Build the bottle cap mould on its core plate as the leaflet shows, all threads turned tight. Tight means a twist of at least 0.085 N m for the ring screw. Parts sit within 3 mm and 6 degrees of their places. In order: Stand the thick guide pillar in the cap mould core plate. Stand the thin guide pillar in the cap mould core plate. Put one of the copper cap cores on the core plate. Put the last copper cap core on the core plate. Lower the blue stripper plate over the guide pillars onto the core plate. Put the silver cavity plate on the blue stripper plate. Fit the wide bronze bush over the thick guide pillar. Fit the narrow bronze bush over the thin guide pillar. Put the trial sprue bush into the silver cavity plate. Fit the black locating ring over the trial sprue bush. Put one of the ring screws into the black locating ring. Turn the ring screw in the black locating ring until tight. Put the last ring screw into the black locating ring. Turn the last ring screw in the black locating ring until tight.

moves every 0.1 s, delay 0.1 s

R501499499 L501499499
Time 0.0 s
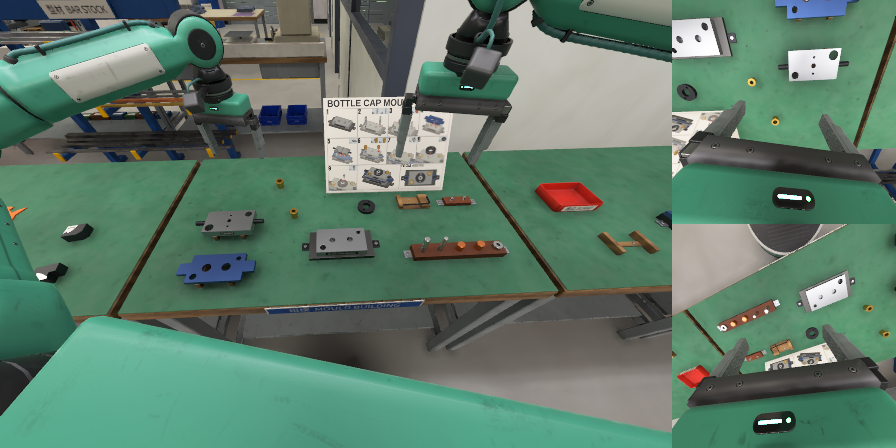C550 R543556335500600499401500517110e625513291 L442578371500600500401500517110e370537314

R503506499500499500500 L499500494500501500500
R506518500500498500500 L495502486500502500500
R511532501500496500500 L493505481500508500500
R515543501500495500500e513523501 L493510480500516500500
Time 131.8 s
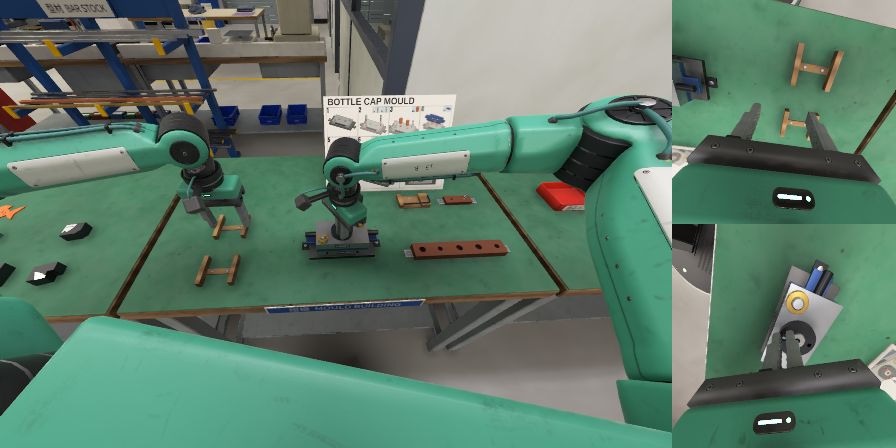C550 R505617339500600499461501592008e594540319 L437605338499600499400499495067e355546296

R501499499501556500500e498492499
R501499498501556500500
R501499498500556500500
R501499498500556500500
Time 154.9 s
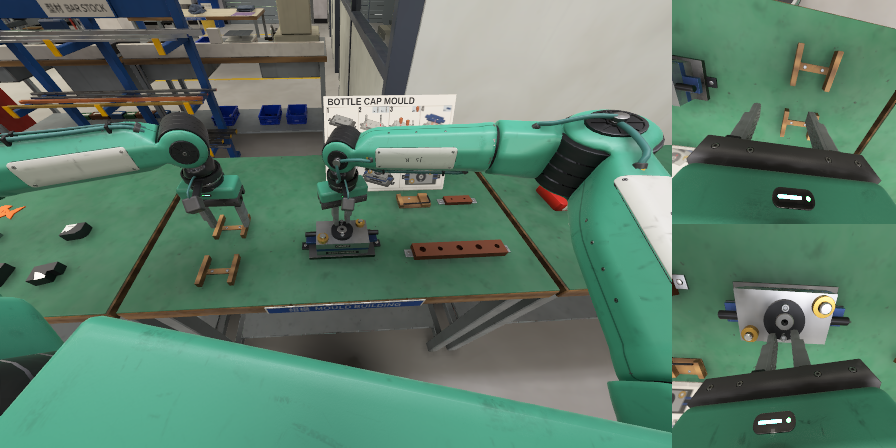C550 R505616350500600499407500464012e592546320 L437605338499600499400499495067e355546296

hold
R501499499500504501500
R501499499500525500500
R501499499501547500500e498495500
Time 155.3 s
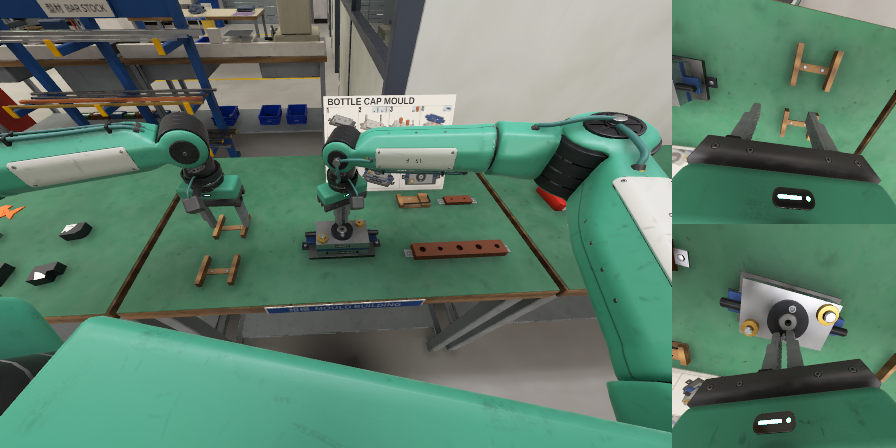C550 R505616350500600499409499459008e592546320 L437605338499600499400499495067e355546296

R501499499501558500500
R501499499500560500500e497493500
R501499499500560500500
R501499499500560500500
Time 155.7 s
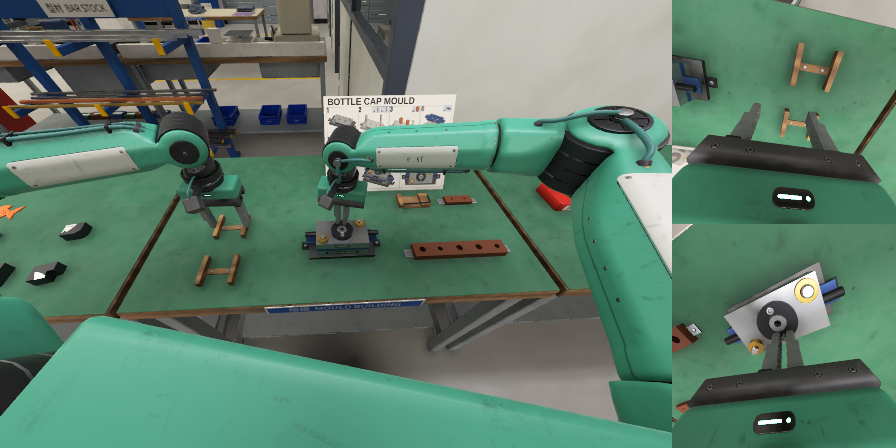C550 R505616350500600499405500531008e592544320 L437605338499600499400499495067e355546296

R501499499500560500500
R501499499500559499500e495492500
R501499499500560499500
R501499499500560499500
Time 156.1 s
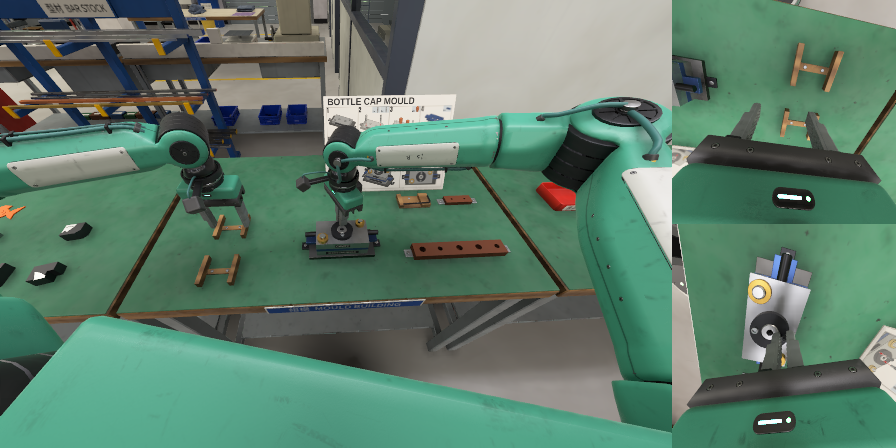C550 R505616350500600499464501593008e591541320 L437605338499600499400499495067e355546296

R501499499501560500500e497490499
R501499499501559500500
R501499499500560500500
R501499499500560499500
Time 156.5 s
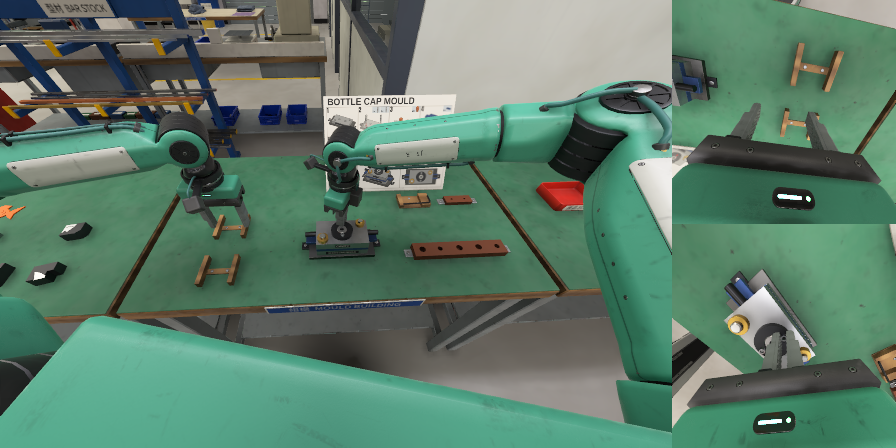C550 R505616350500600499549501587008e590537319 L437605338499600499400499495067e355546296

R501499499500560499500e493489499
R501499499500560499500
R501499499501560499500
R501499499501559499500
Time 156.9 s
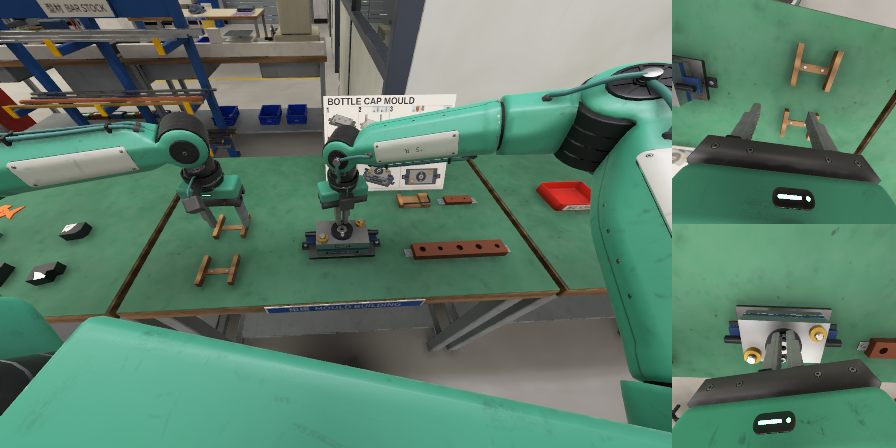C550 R505616350500600499599500516008e588532319 L437605338499600499400499495067e355546296

R501499499500559500500e492487498
R501499499500560500500
R501499499500560499500
R501499499500560499500
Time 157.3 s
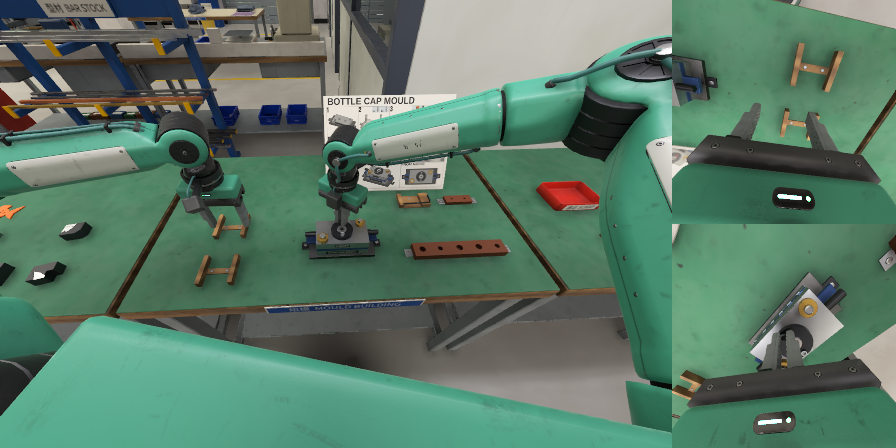C550 R505616350500600499575500434008e585526318 L437605338499600499400499495067e355546296

R501499499500560499500
R501499499500556500500
R501499499500535500500
hold
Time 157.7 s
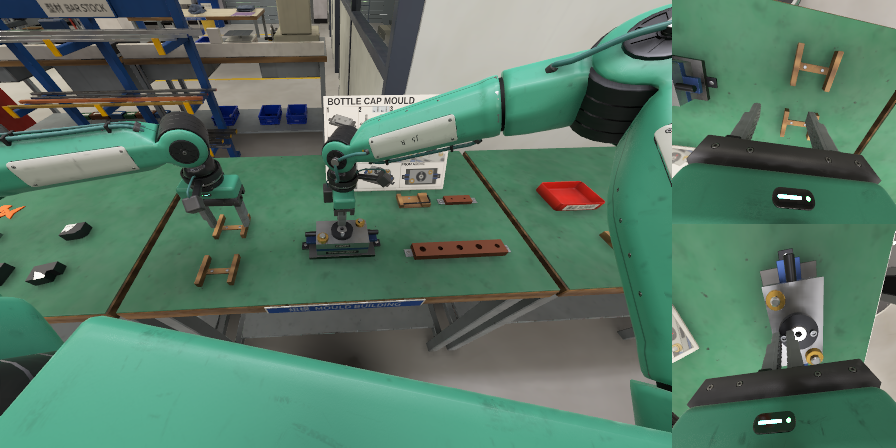C550 R505616350500600499498499400008e582520316 L437605338499600499400499495067e355546296

R501499499500502500500
hold
hold
R501499499500500500512
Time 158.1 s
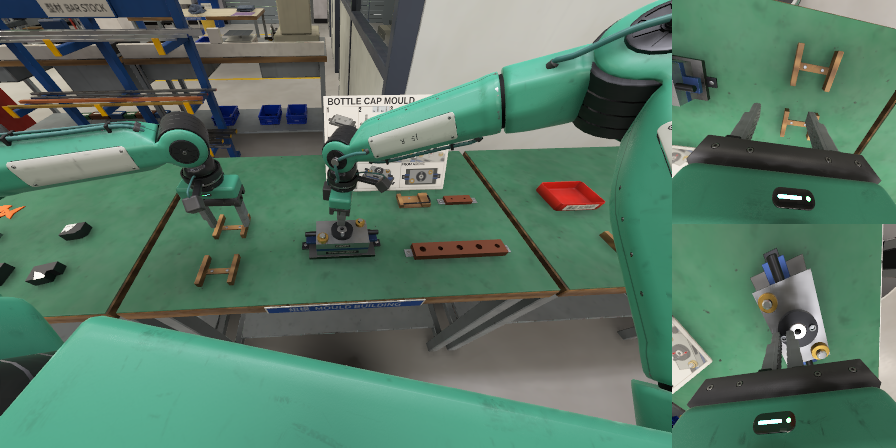C550 R505616350500600499486499401008e581519316 L438605338499600499400499495067e355546296

hold
hold
hold
R501499499500496500500
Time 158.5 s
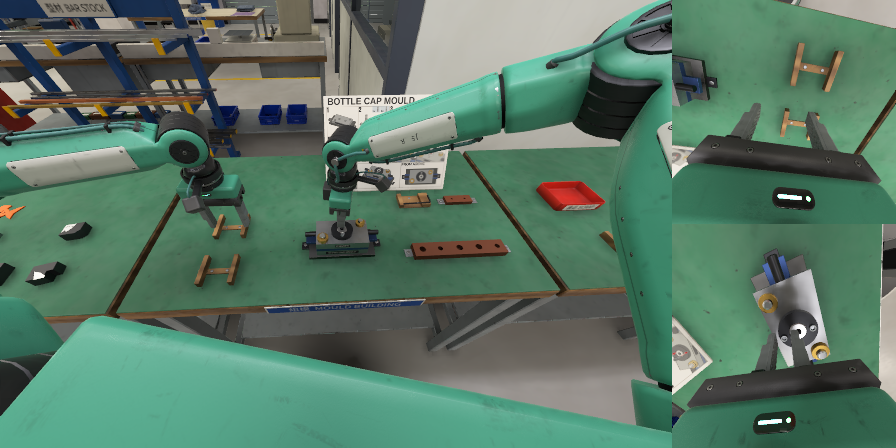C550 R505616350500600499486499401020e581519316 L437605338499600499400499495067e355546296

R501499499500476500500
R501499499500454500500
R501499499500443500500
R500499499501441501500
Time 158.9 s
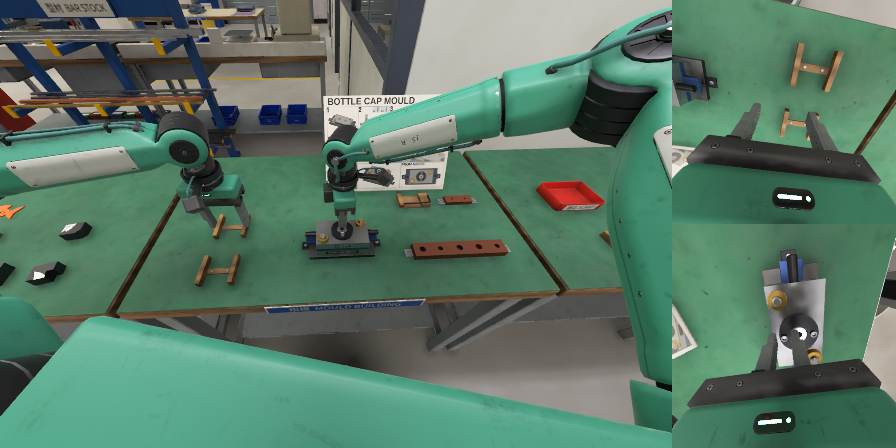C550 R505616350500600499521499402020e583522317 L437605338499600499400499495067e355546296

R500499498501441501500e506512503
R501500498500442500500
R501499499500442500500
R501500499500441500500
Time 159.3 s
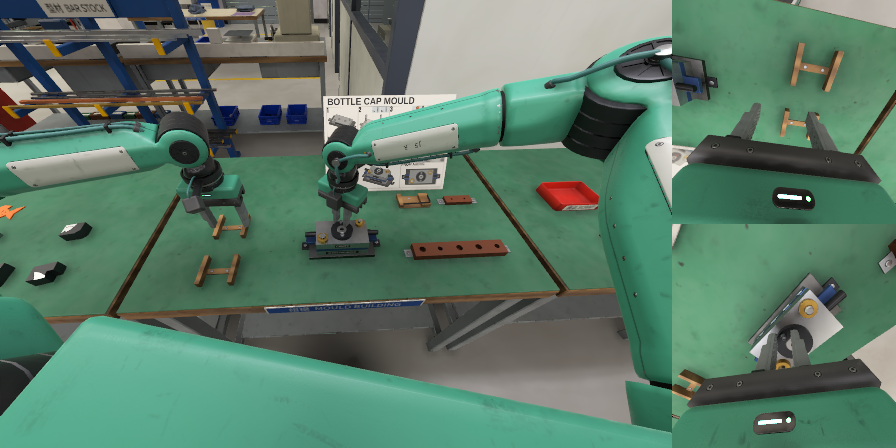C550 R505616350500600499588500453020e586528318 L437605338499600499400499495067e355546296

R501499499500441501500
R501499499500441501500
R501499499500441500500
R500499498500442500500e501509502
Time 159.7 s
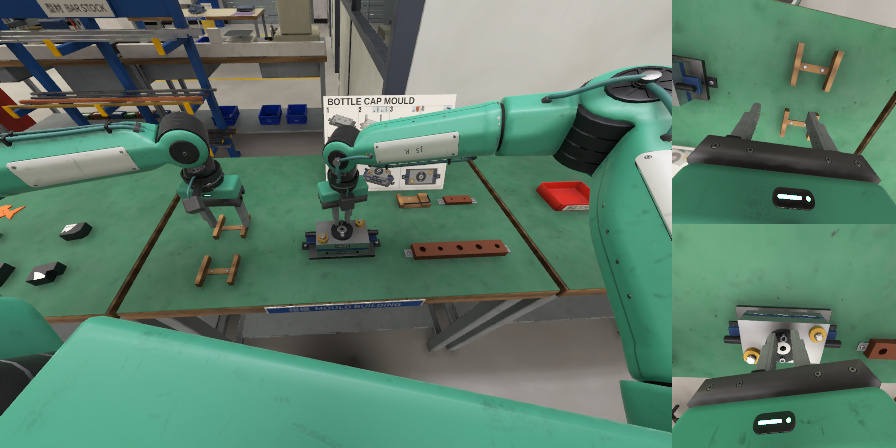C550 R505616350500600499593501538020e589534319 L437605338499600499400499495067e355546296

R500499498500442500500
R501499499500441501500
R501500499500441501500
R501499499500441501500
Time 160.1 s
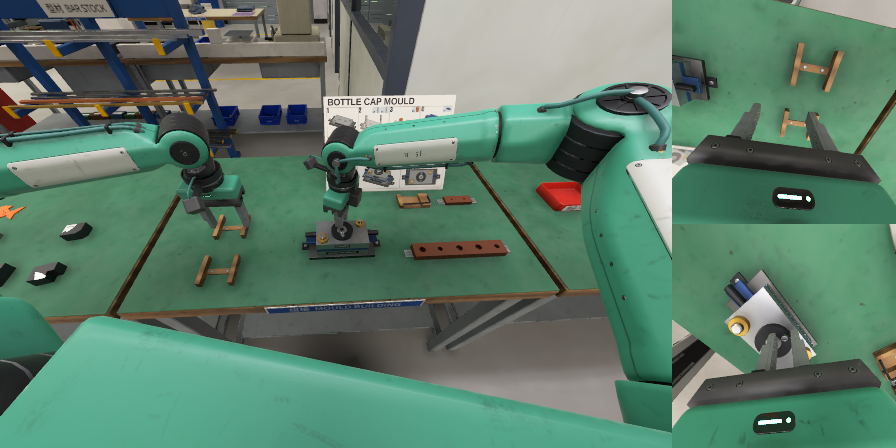C550 R505617350500600499531501595020e590538320 L437605338499600499400499495067e355546296

R501499499500441500500
R501499499500442500500e500507501
R500499499500442500500
R500499499500441501500
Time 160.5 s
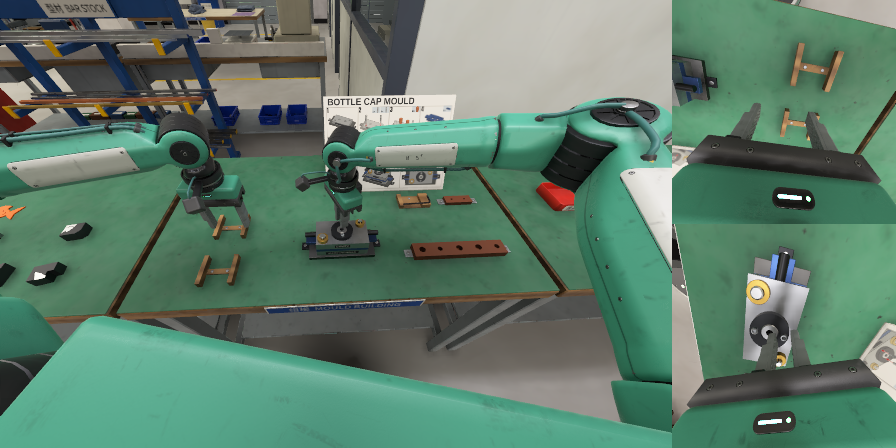C550 R505616350500600499438501579020e591543320 L437605338499600499400499495067e355546296

R501499499500441501500
R501499499500441500500e499505501
R501499498500441500500
R500499498500445500480
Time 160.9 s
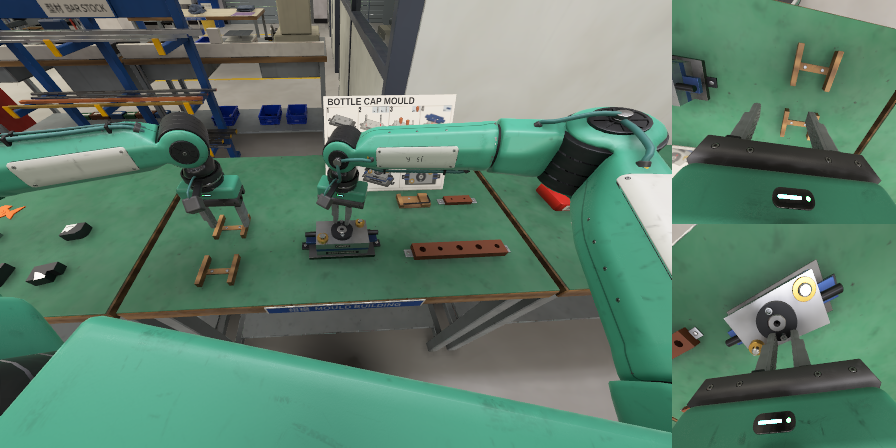C550 R505616350500600499401500514020e592545320 L437605338499600499400499495067e355546296

R501500499500466500500
R501499499500488500500
hold
R501500499500504500500
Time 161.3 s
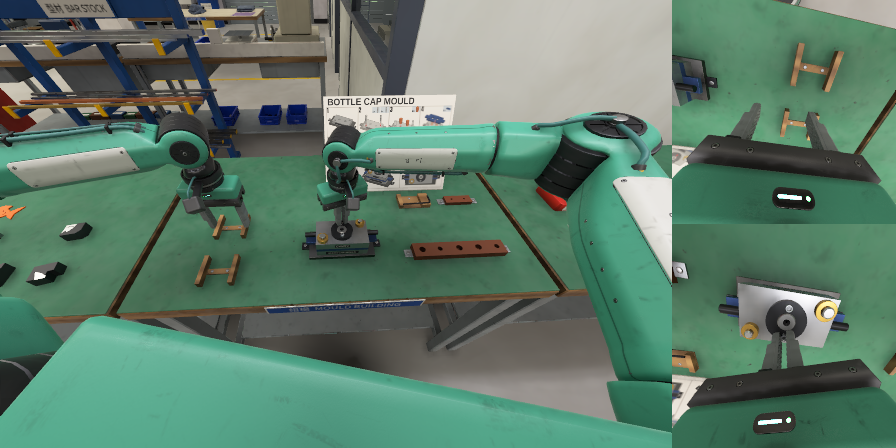C550 R505616350500600499407500462008e592546320 L437605338499600499400499495067e355546296

R501499499500524500500
R501499499500546500500e498495500
R501500499501557500500
R501500499501559500500
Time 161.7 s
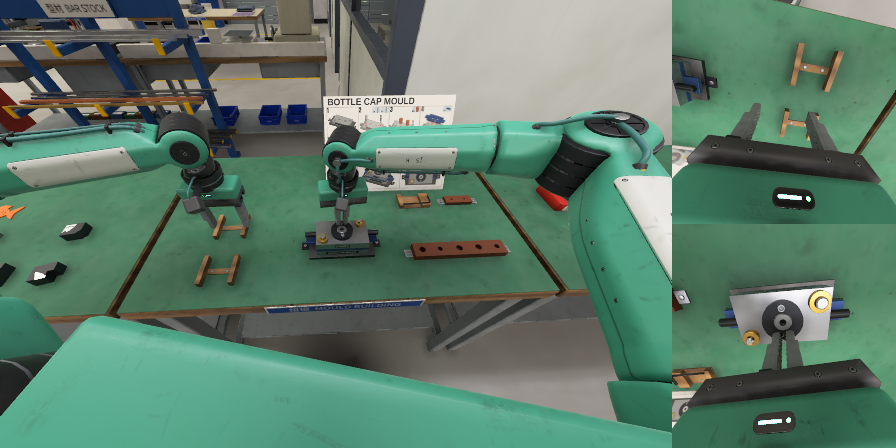C550 R505616350500600499400500496008e592545320 L437605338499600499400499495067e355546296

R501500499500559500500
R501500499500558500500e496493500
R501500499500558500500
R501499499500559499500
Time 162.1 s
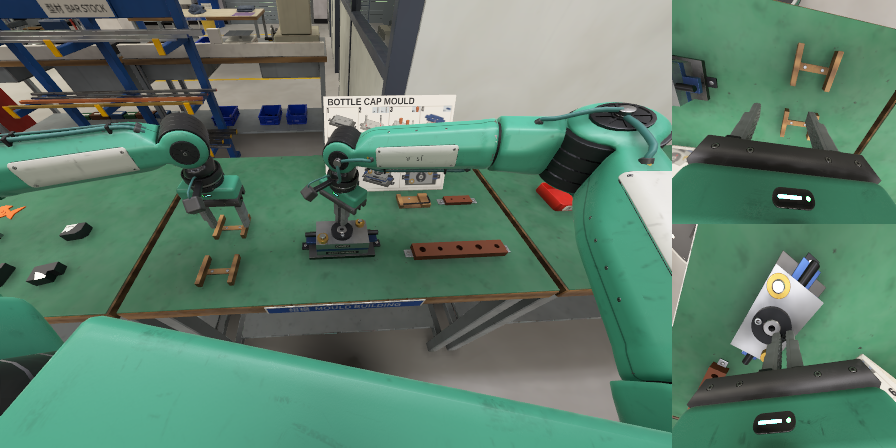C550 R505616350500600499433500574008e591542320 L437605338499600499400499495067e355546296

R501499499500559499500
R501500499500559500500e495492500
R501500499501559500500
R501500499500559500500
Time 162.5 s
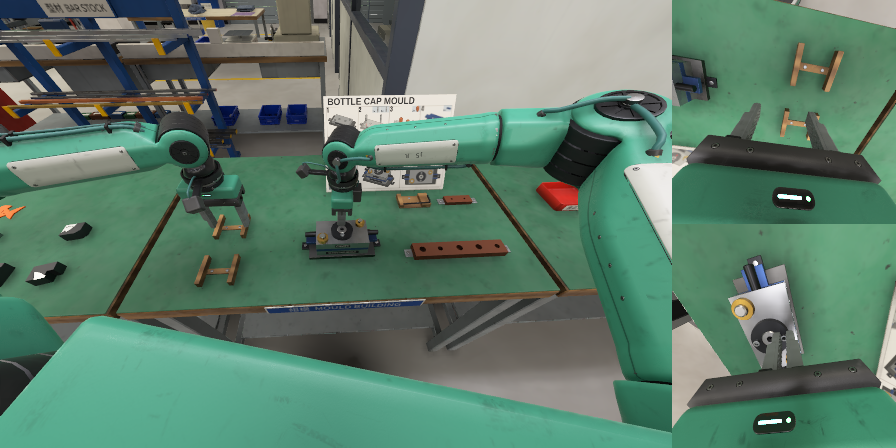C550 R505616350500600499513501599008e590539320 L437605338499600499400499495067e355546296

R501499499500558500500
R501499499500558499500e495490499
R501499499500558499500
R501499499500559499500
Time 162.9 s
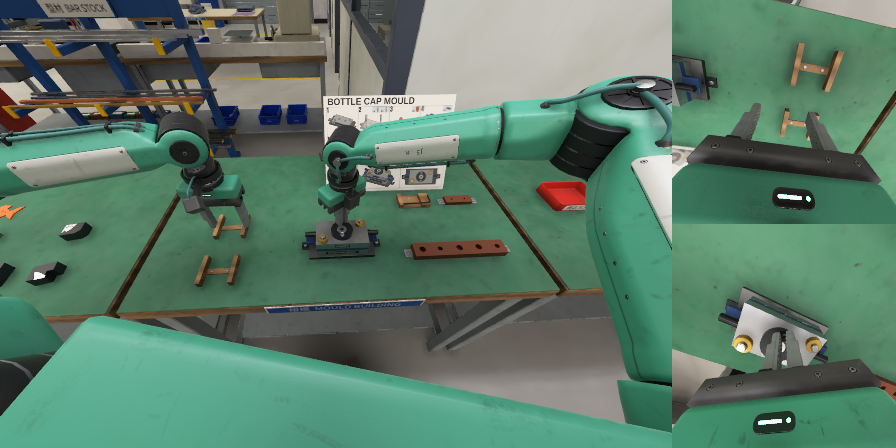C550 R505616350500600499584501554008e589535319 L437605338499600499400499495067e355546296

R501499499501559499500
R501499499501559499500e493487498
R501499499500559500500
R501499499500558500500
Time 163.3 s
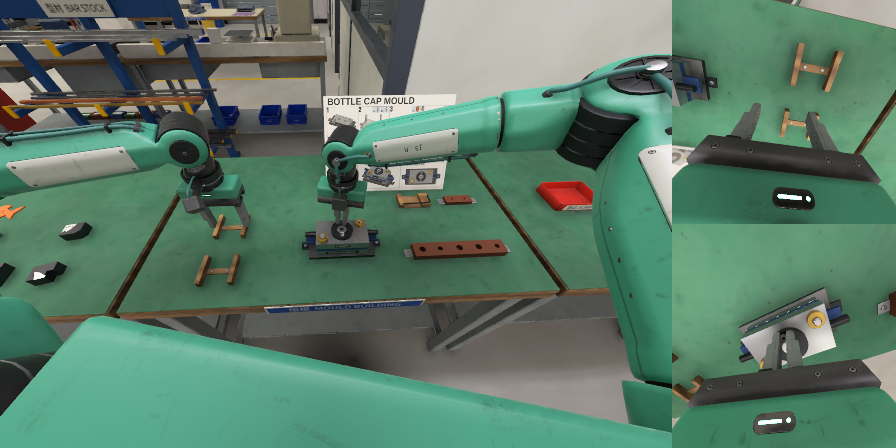C550 R505616350500600499591500459008e586529318 L437605338499600499400499495067e355546296

R501499499500558500500e491486498
R501499499500559499500
R501499499500559499500
R501499499500555500500
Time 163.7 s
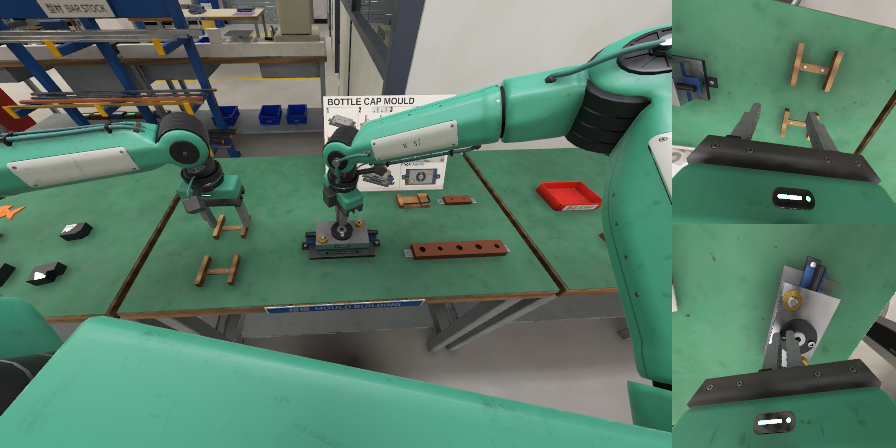C550 R505617350500600499538499408008e584524317 L437605338499600499400499495067e355546296

R501499499500534500500
R501499499500512500500
hold
hold
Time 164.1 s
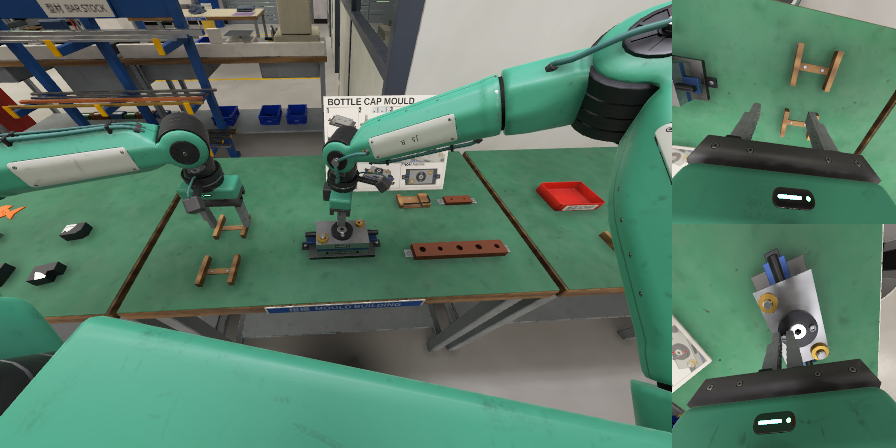C550 R505617350500600499487499401008e582520316 L437605338499600499400499495067e355546296

R501499499500500500512
hold
hold
hold
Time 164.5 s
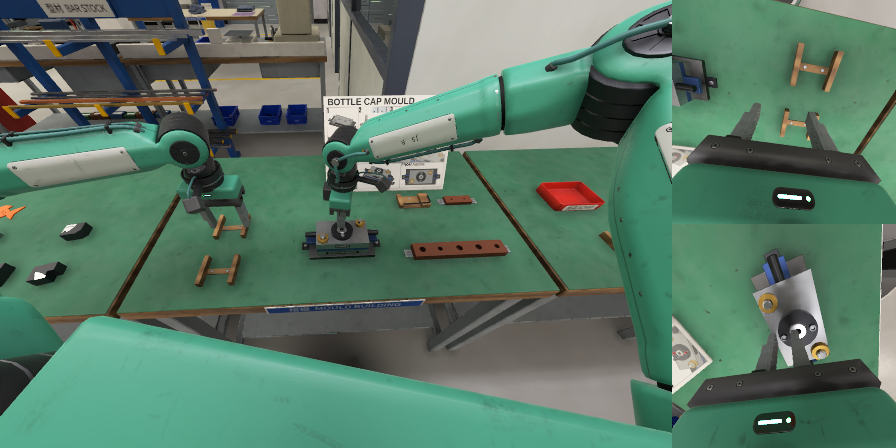C550 R505617350500600499486499401020e582520316 L437605338499600499400499495067e355546296

R501499499501496500500
R501499499501476500500
R500499498500454500500
R501500499500443500500
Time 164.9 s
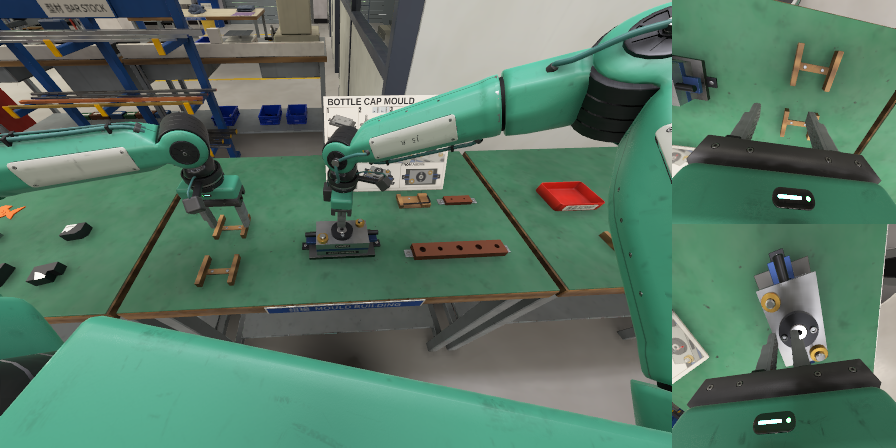C550 R505617350500600499501499400020e582521316 L437605338499600499400499495067e355546296

R501500499500441500500
R501499499500441500500
R500499499500442500500
R500499499500442501500e504514503
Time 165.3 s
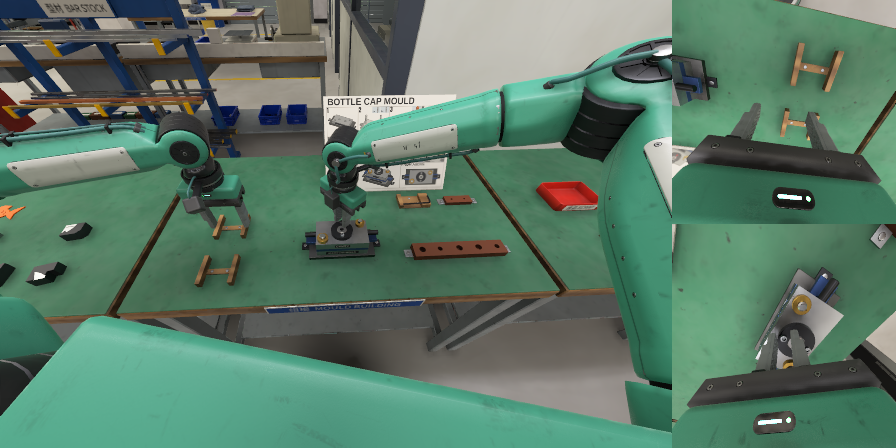C550 R505617350500600499576499435020e586528318 L437605338499600499400499495067e355546296

R501499499500441501500
R502500498500441500500
R501499499500442500500
R500499499500442500500
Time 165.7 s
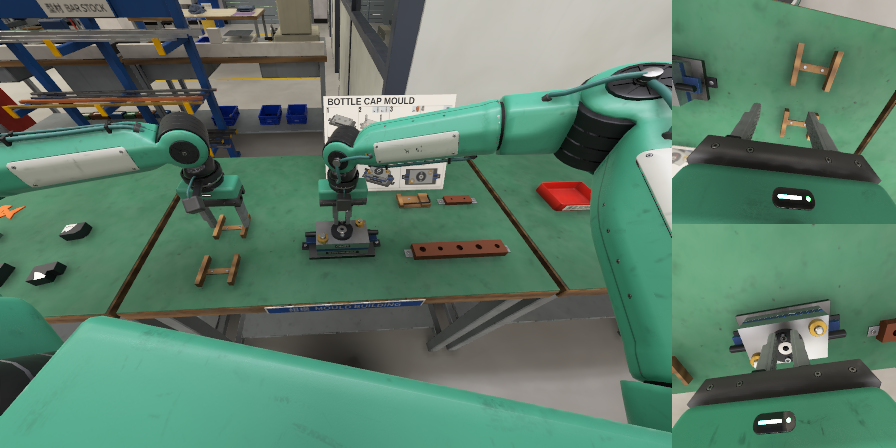C550 R505616350500600499599500517020e588533319 L437605338499600499400499495067e355546296

R500499499500441501500e501510502
R501500498500441501500
R501499498500442501500
R501499499500441500500
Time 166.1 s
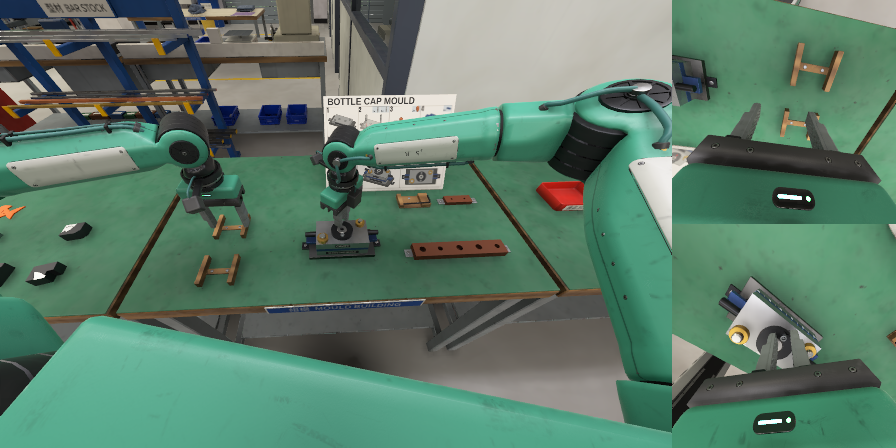C550 R505616350500600499551501586020e590537319 L437605338499600499400499495067e355546296

R501499499500441500500
R500500499500442500500e501508501
R501499499500442501500
R501499499500441501500
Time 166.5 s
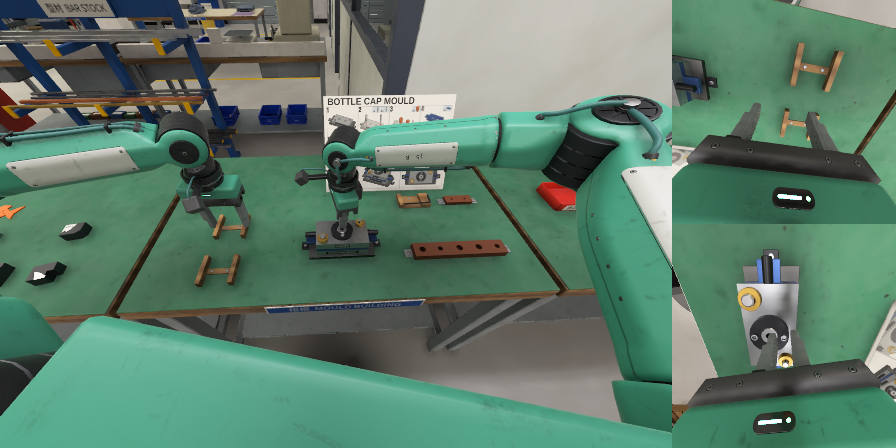C550 R505617350500600499467501594020e591541320 L437605338499600499400499495067e355546296

R501499499500441500500
R500499499500441500500e499505501
R500499499500441500500
R500500498500442500500
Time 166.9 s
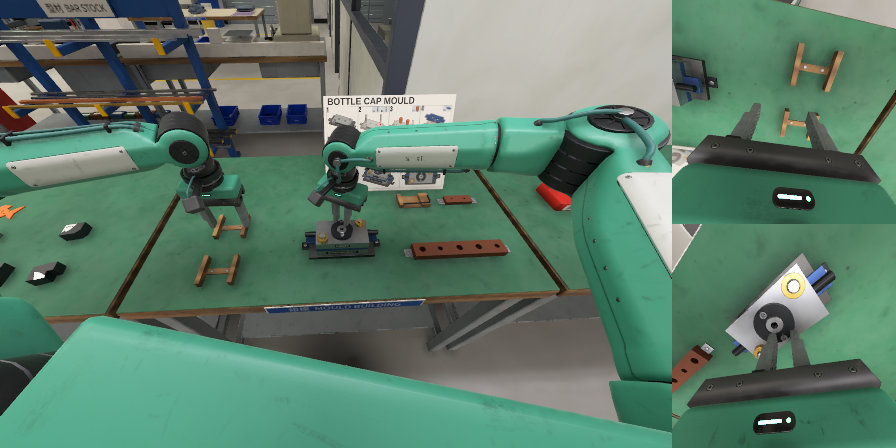C550 R505616350500600499406500535020e592544320 L437605338499600499400499495067e355546296

R501500498500446500480
R501499499500465500500
R501499499500487500500
hold
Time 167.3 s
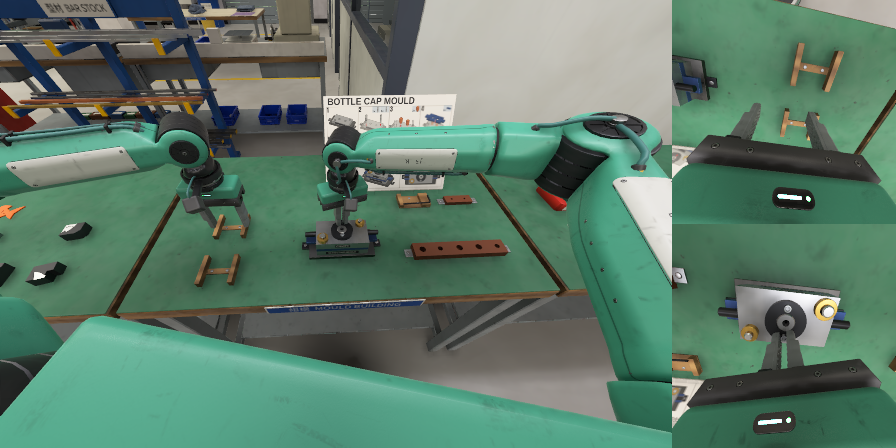C550 R505617350500600499407500464009e592547320 L437605338499600499400499495067e355546296

R501499499500504500500
R501499499500524500500
R501499499500546500500e498494500
R501499499501557500500
